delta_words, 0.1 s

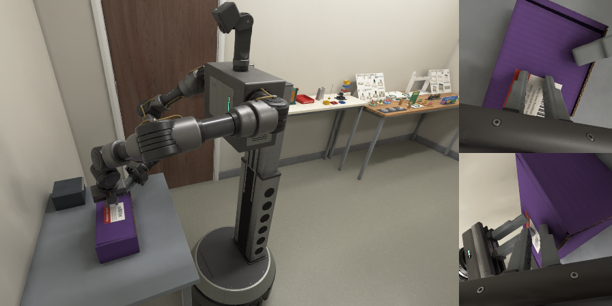R -405 687 808, -40 36 -84, 16 93 33, 13. L -423 688 739, -20 93 32, 85 0 52, 22. Base. Camera 1608, 3 51 86, 100 -6 0

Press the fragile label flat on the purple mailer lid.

R left 1 down 7 near 1 tipaway 1 open 1 L right 9 down 4 near 24 tipaway 0 B500500500
